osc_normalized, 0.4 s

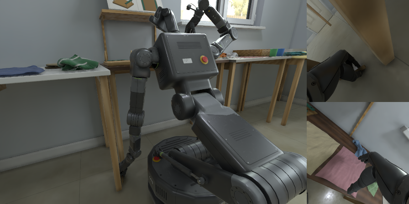R 400 -262 954, 0 0 -100, 100 0 0, 96, tips 15 -12 123, 21 106 124, 4 106 125, -13 107 122, -28 104 102. L 292 370 16, 0 1 -100, -17 -99 -1, 1, tips 15 -35 124, 16 -59 126, 7 -44 67, -10 -40 59, -21 -40 53. Base. Camera -564 480 848, 87 -38 -32, -41 -91 -3

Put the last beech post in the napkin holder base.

[0.000, 0.000, 0.000, 0.000, 0.000, 0.000, -1.00, 0.000, 0.000, 0.000, 0.000, 0.000, 0.000, 0.000, 0.000, 0.000, 0.000, 0.000, 0.000, 0.000, 0.000, 0.000, -0.001, -0.015, 0.075, 0.000, 0.000, 0.000, 1.00, 0.006, -0.004, 0.000, 0.000, 0.000, 0.000, 0.000, -0.001, -0.023, -0.005, -0.009, -0.009, -0.002, -0.005, -0.007, 0.000, 0.000, 0.000]
